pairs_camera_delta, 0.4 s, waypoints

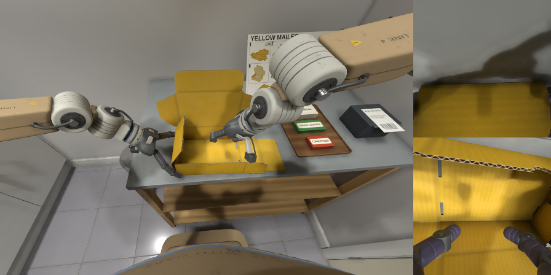R 60 6 501, -27 26 93, -96 1 -28, 52, tips 0 -34 146, 0 34 147. L -93 57 548, 71 41 58, -5 -78 62, 126, tips 0 81 142, 0 -77 143. Base. Head -5 52. Camera 1303, 0 -62 -79

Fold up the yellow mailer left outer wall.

R: position x=+67 y=+32 z=-64 rotation rx=-9.2 ry=-23.2 rz=+14.3 grip=+1 thumb thumb_x=+0 thumb_y=+0 thumb_z=+0 index index_x=+0 index_y=+1 index_z=+0 | L: position x=-13 y=+1 z=+0 rotation rx=-0.3 ry=-1.4 rz=-1.7 thumb thumb_x=+0 thumb_y=-32 thumb_z=+9 index index_x=+0 index_y=+47 index_z=+8 | base forward=+0 left=+0 turn_left=+0.0
